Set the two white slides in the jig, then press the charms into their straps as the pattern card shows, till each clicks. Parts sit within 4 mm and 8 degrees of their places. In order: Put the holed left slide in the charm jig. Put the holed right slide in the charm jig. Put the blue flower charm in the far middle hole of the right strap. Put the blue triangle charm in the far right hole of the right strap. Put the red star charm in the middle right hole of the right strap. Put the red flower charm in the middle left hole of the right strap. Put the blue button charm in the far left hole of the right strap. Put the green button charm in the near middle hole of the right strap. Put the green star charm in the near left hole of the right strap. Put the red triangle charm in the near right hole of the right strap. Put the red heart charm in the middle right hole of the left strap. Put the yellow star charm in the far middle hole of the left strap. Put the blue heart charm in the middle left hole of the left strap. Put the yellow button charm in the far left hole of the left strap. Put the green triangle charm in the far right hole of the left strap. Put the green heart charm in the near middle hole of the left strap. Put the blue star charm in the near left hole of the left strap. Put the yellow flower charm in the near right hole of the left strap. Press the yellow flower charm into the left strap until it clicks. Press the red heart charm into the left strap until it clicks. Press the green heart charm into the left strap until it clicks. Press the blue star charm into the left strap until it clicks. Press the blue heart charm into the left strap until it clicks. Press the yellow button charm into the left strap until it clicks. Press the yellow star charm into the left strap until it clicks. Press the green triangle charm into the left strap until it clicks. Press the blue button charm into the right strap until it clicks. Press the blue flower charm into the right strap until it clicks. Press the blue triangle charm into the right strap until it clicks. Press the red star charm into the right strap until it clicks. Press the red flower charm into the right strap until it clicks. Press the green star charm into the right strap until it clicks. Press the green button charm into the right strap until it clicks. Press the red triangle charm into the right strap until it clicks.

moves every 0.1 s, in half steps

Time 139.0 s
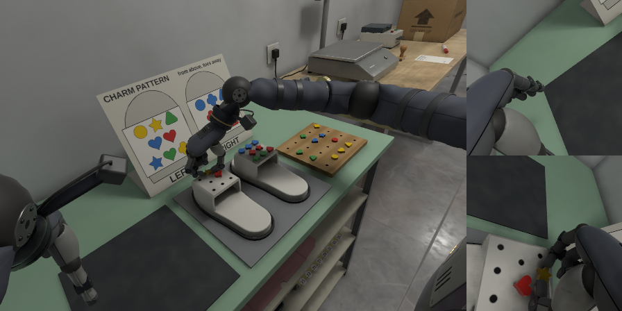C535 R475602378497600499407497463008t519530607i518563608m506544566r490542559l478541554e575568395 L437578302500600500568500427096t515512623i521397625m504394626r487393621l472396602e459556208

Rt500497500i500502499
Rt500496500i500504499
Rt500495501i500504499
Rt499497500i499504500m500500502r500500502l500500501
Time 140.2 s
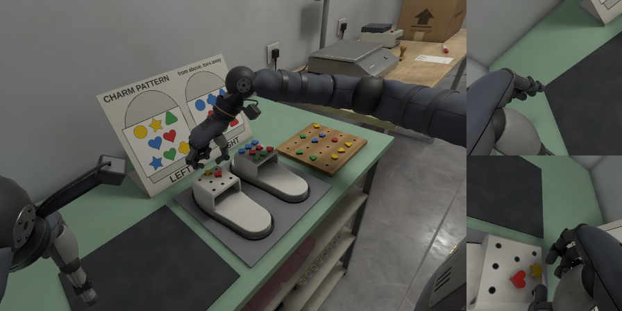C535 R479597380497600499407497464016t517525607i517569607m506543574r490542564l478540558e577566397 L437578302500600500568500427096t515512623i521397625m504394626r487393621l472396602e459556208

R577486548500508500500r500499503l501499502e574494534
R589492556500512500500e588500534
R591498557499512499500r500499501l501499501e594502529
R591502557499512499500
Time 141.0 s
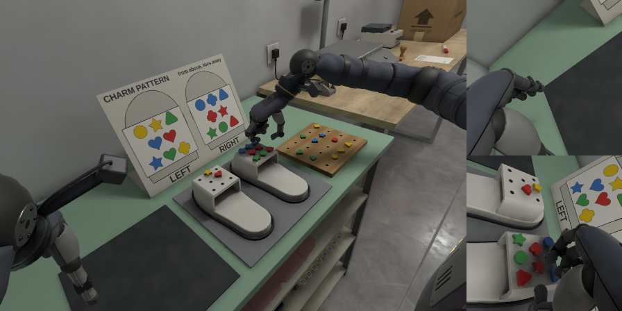C535 R517597404497600499402497481016t517525607i517569607m506543574r490540566l479539560e616567406 L438578302500600500568500427096t515512623i521397625m504394626r487393621l472396602e459556208

R591514557501512499500e591500493
R589514556500512500500e587496489
R589518556499512499500e587498483
R588522557499512499500e578498480
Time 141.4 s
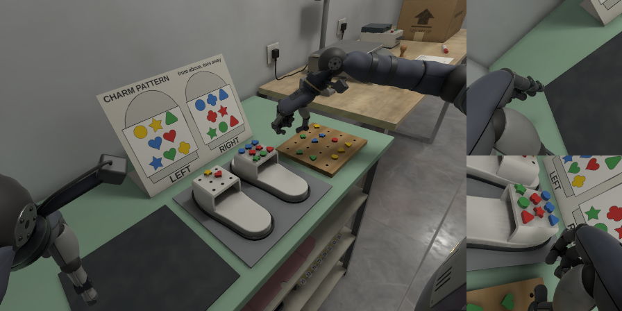C535 R537600416497600500400497491016t517525607i517569607m506543574r490540566l479539560e635567403 L438578302500600500568500427096t515512623i521397625m504394626r487393621l472396602e459556208

R587528556500512500500
R582532551500512500500
R573538544500512500500
R554540534501512499500
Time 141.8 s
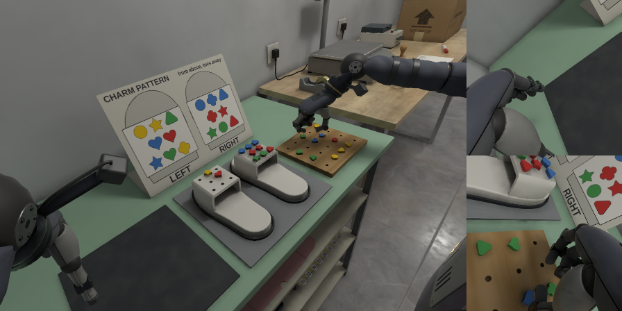C535 R554608426497600500400497500016t517525607i517569607m506543574r490540566l479539560e650567397 L438577302500600500568500427096t515512623i521397625m504394626r487393621l472396602e459556208

R531538520500508500500
R513530510500504500500
R506516503
hold
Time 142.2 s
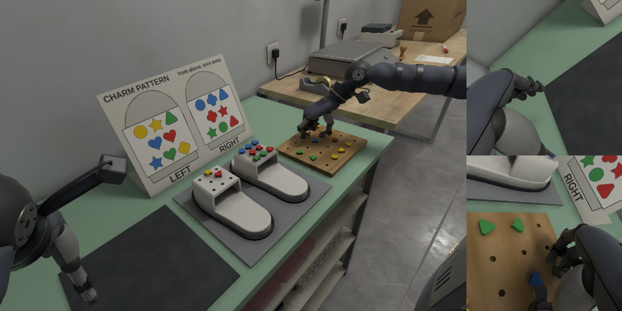C535 R557613428497600500400497503016t517525607i517569607m506543574r490540566l479539560e654568396 L437578302500600500568500427096t515512623i521397625m504394626r487393621l472396602e459556208

hold
hold
hold
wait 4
R500512500
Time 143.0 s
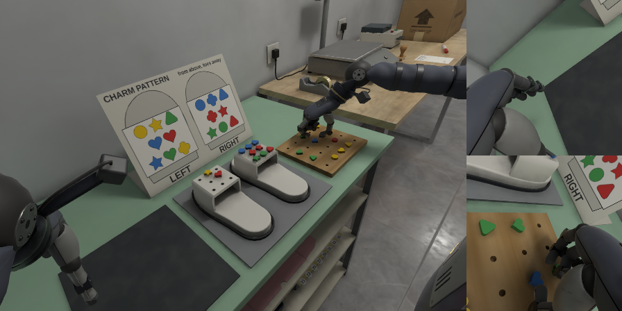C535 R557613428497600500400497502016t517525607i517569607m506543574r490540566l479539560e654568395 L438578302500600500568500427096t515512623i521397625m504394626r487393621l472396602e459556208

R500522500500498500500
R500524500
R500520500500498500500
R501514501
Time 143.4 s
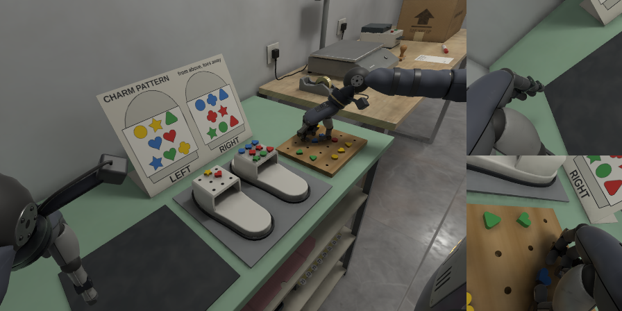C535 R557618428497600500400497501016t517525607i517569607m506543574r490540566l479539560e653569395 L438578302500600500568500427096t515512623i521397625m504394626r487393621l472396602e459556208

hold
R500502500
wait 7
Rt501505500i501496501
hold
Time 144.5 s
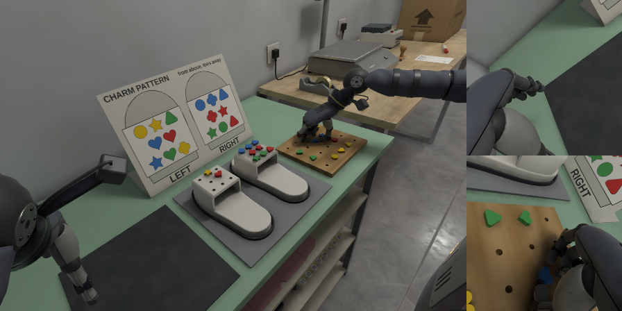C535 R557618428497600500400497501015t517525607i517568608m506543574r490540566l479539560e653569395 L438578302500600500568500427096t515512623i521397625m504394626r487393621l472396602e459556208

Ri500495500
Ri500495500
Rt500501500i500495500
Rt500502500i501495500
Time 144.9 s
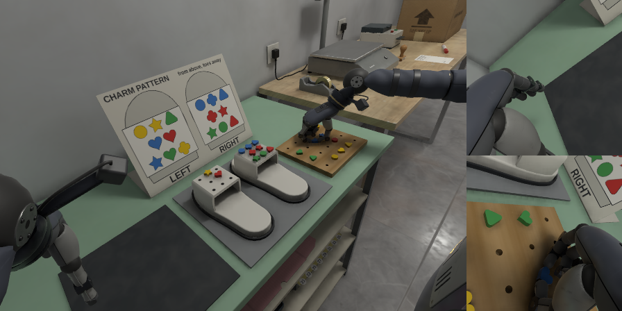C535 R557618428497600500400497501008t518530607i518562608m506543574r490540566l479539560e653569395 L438578302500600500568500427096t515512623i521397625m504394626r487393621l472396602e459556208

Rt500498499i500499499
Rt500501498i500498498m500500499r500500499l500500499
Rt500502498i500497498m500500497r500500497l500500497
Rt500504499
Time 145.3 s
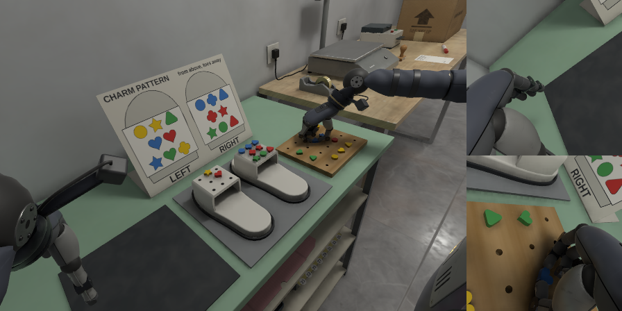C535 R557618428497600500400497501007t518530605i518561607m506543573r490540565l479539559e653569395 L437578302500600500568500427096t515512623i521397625m504394626r487393621l472396602e459556208

Rm500500497r500500497
R501494499i500496499m500500497r500500497l501501498
R501490499m500500497l501501498
R500484500t500500499i500497499m500500497r500501497l500501498
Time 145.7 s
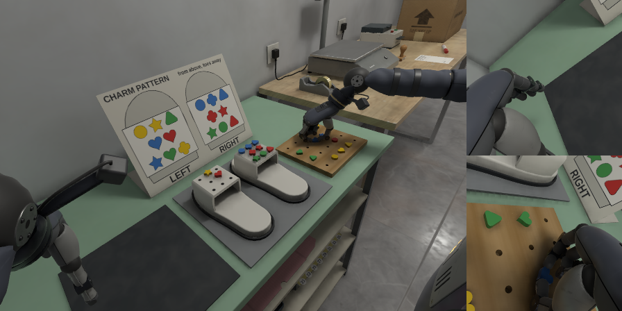C535 R557617428497600500400497501006t518531606i518561608m506544569r491540561l479540555e653569395 L437578302500600500568500427096t515512623i521397625m504394626r487393621l472396602e459556208

R499478499
R493466496r499501499
R483454488t500501500
R464446474
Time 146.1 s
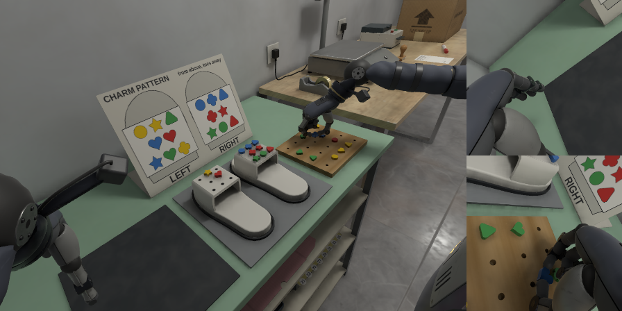C535 R555610427497600500400497501007t518530606i518561608m506544567r490541560l478541554e652568396 L438577302500600500568500427096t515512623i521397625m504394626r487393621l472396602e459556208

R444446459e464490518
R430454448e451492522
R423462443e442496523
R421470440e433496523
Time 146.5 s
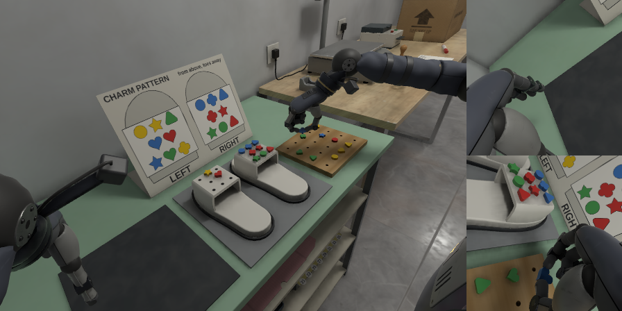C535 R541600417498600500400498501007t518531606i518561608m506544567r490541560l478541554e643567401 L437578302500600500568500427096t515512623i521397625m504394626r487393621l472396602e459556208

R418474440
R419480439500502500500
R419484439
R418486437
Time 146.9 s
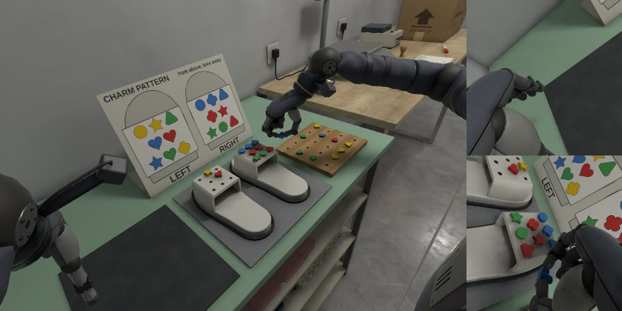C535 R526596405498600500400498502007t518531606i518561608m506544567r490541560l478541554e626566405 L437578302500600500568500427096t515512623i521397625m504394626r487393621l472396602e459556208

R416488439e415488507
R416492439e412490501
R416492439e410494495
R418496437e410494490
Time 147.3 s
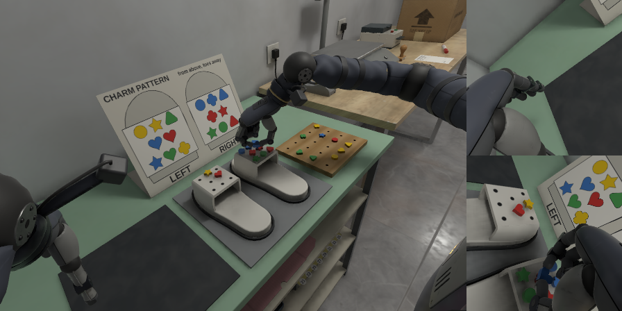C535 R505593391498600500400498502007t518531606i518561608m506544567r490541560l478541554e607564405 L437577302500600500568500427096t515512623i521397625m504394626r487393621l472396602e459556208

R418498437
R416500439
R421502440
R429506446
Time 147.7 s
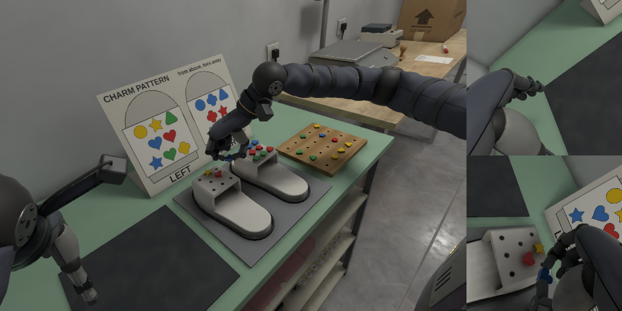C535 R487594378498600500400498502007t518531606i518561608m506544567r490541560l478541554e587563401 L437578302500600500568500427096t515512623i521397625m504394626r487393621l472396602e459556208

R440508455
R458512468
R475512482
R490508493
